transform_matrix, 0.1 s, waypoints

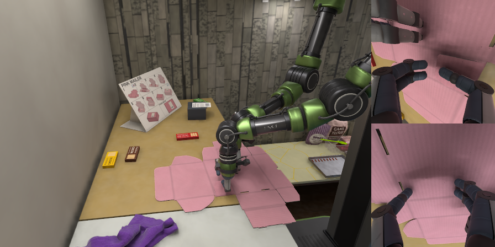R 520 -92 20, 8 1 -100, 0 100 2, 84, tips 0 -51 146, 12 50 147, -12 50 147. L 583 0 21, 0 -50 -86, 0 86 -50, 20, tips 0 19 129, 12 -18 130, -12 -18 131. Base. Camera 809 766 643, -11 -90 -43, -99 14 -4
right matrix: -0.997 0.005 0.081 0.520 0.006 1.000 0.015 -0.092 -0.081 0.015 -0.997 0.020; gripper: 0.084; thumb: 0.000 -0.051 0.146; index: 0.012 0.050 0.147; middle: -0.012 0.050 0.147
left matrix: -1.000 0.004 -0.001 0.583 0.004 0.864 -0.503 0.000 -0.001 -0.503 -0.864 0.021; gripper: 0.020; thumb: 0.000 0.019 0.129; index: 0.012 -0.018 0.130; middle: -0.012 -0.018 0.131
base: 0.000 0.000 0.000

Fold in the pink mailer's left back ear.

right matrix: -0.996 0.008 0.087 0.519 0.008 1.000 0.000 -0.093 -0.087 0.000 -0.996 0.009; gripper: 0.086; thumb: 0.000 -0.052 0.146; index: 0.012 0.055 0.148; middle: -0.012 0.051 0.147
left matrix: -1.000 0.005 0.001 0.570 0.004 0.864 -0.504 0.005 -0.004 -0.504 -0.864 0.040; index: 0.012 -0.017 0.130; middle: -0.012 -0.018 0.130
